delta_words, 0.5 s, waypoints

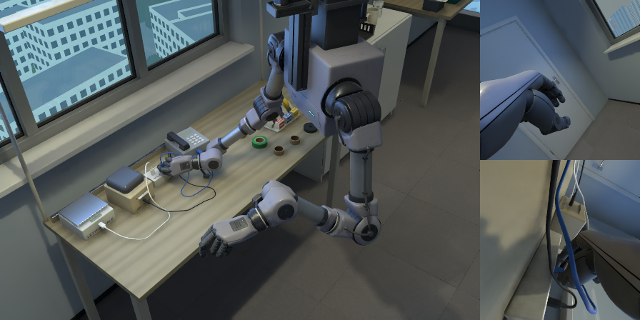R -377 1285 1597, -80 22 55, -59 -14 -80, 8, tips 10 36 124, 21 57 126, 5 60 125, -12 43 56, -28 40 51. L -113 977 847, -48 86 -18, 80 51 31, 29, tips 15 -25 124, 22 -69 125, 5 -69 125, -11 -40 66, -27 -38 59. Base. Camera 1339, -3 62 78, 100 4 0

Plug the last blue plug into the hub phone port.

R left 1 up 4 tipaway 2 tipright 3 close 8t510538480i498478490m500481490r500500500l500500500 L right 1 tipaway 0t500500500i500500500m500500500r500500500l500500500 B500500500
